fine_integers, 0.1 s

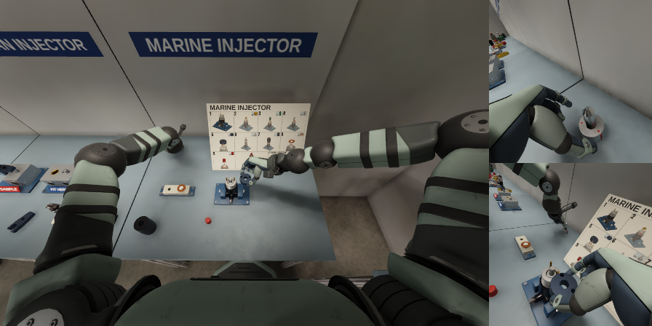R 428 -2 165, -29 50 -81, 87 49 -1, 23, tips 12 13 104, 12 60 105, 5 38 53, -8 36 47. L 683 347 50, 53 -12 -84, -21 -98 1, 42, tips 13 -2 104, 13 -77 105, 5 -37 62, -8 -34 55. Base. Head 0 54. Camera 129 0 676, 58 0 -82, 0 -100 0
42775,-240,16529,-12967,-22203,-4021,2300,1227,1330,10436,1189,6015,10508,536,3766,5259,-821,3640,4661,68308,34746,4978,29326,-3013,8723,4234,1292,-166,10448,1262,-7668,10532,526,-3651,6233,-832,-3409,5509,0,0,0,16,9504

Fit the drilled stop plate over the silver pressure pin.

43985,3931,17004,-13021,-22112,-4124,776,1395,3513,9938,1538,3835,9904,538,3768,5250,-818,3596,4700,68304,34756,4983,29332,-3020,8727,4257,1287,-176,10449,1273,-7630,10527,557,-3662,6193,-831,-3408,5519,-11,18,0,17,9499
